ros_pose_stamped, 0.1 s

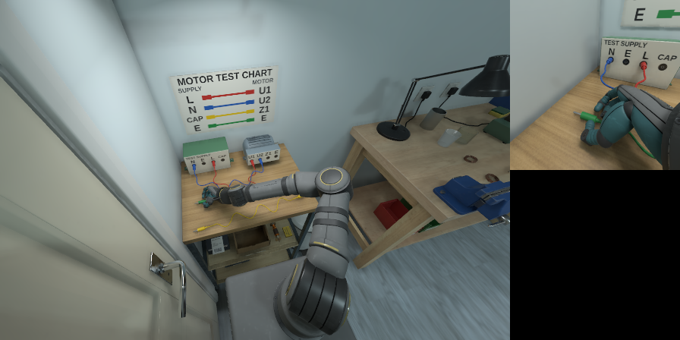R 502 239 8, -4 67 -74, 100 5 0, 11, tips 15 23 91, 14 57 92, 5 37 62. Base. Head -14 48. Camera 17 139 693, 65 -17 -74, -25 -97 0
pose: {position: {x: 0.5019, y: 0.2394, z: 0.0084}, orientation: {x: -0.642, y: -0.676, z: -0.248, w: 0.262}}
gripper: {position: 0.0112}
thumb: {thumb_x: 0.0146, thumb_y: 0.0229, thumb_z: 0.0907}
index: {index_x: 0.0143, index_y: 0.0566, index_z: 0.0917}
middle: {middle_x: 0.0053, middle_y: 0.0368, middle_z: 0.0623}
base: {forward: 0.0000, left: 0.0000, turn_left: 0.000}
head: {pan: -0.252, tilt: 0.831}

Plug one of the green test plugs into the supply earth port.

pose: {position: {x: 0.5015, y: 0.2411, z: -0.0004}, orientation: {x: -0.642, y: -0.676, z: -0.249, w: 0.262}}
gripper: {position: 0.0051}
thumb: {thumb_x: 0.0145, thumb_y: 0.0267, thumb_z: 0.0907}
index: {index_x: 0.0148, index_y: 0.0510, index_z: 0.0917}
middle: {middle_x: 0.0052, middle_y: 0.0368, middle_z: 0.0624}
